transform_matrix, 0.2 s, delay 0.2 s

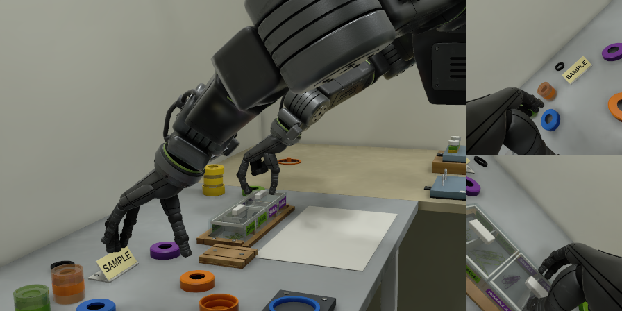R 463 -175 59, -1 -1 -100, 100 7 -1, 37, tips 12 14 105, 20 65 106, 5 64 105, -8 34 50, -18 32 47. L 439 300 100, 0 0 -100, -100 0 0, 81, tips 13 10 103, 18 -89 104, 3 -90 105, -11 -90 102, -24 -88 86. Camera 16 1004 385, 39 -90 -20, -92 -39 -3
right matrix: -0.072 0.997 -0.008 0.463 0.997 0.072 -0.011 -0.175 -0.011 -0.008 -1.000 0.059; gripper: 0.037; thumb: 0.012 0.014 0.105; index: 0.020 0.065 0.106; middle: 0.005 0.064 0.105; ring: -0.008 0.034 0.050; little: -0.018 0.032 0.047
left matrix: 0.000 -1.000 -0.002 0.439 -1.000 0.000 0.000 0.300 0.000 0.002 -1.000 0.100; gripper: 0.081; thumb: 0.013 0.010 0.103; index: 0.018 -0.089 0.104; middle: 0.003 -0.090 0.105; ring: -0.011 -0.090 0.102; little: -0.024 -0.088 0.086

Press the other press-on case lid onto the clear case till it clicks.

right matrix: -0.132 0.991 -0.008 0.436 0.991 0.132 -0.013 -0.202 -0.012 -0.010 -1.000 0.100; gripper: 0.050; thumb: 0.013 0.008 0.104; index: 0.020 0.070 0.105; middle: 0.006 0.071 0.105; ring: -0.008 0.034 0.055; little: -0.018 0.033 0.049
left matrix: 0.001 -1.000 -0.001 0.439 -1.000 -0.001 0.000 0.300 0.000 0.001 -1.000 0.100
